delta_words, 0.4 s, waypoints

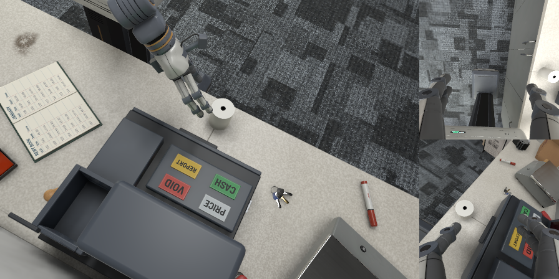R 53 595 377, 57 79 -20, 9 -31 -95, 99, tips 0 -58 146, 12 57 147, -12 57 147. L 347 513 725, 1 100 0, -45 0 -89, 126, tips 0 75 145, 12 -74 147, -12 -74 147. Camera 842, 12 91 40, 99 -13 0

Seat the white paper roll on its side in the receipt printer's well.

R right 24 down 27 away 1 tipnear 10 ccw 4 tipleft 23 open 4t500498499i500502499m500502499 L right 0 tipaway 0
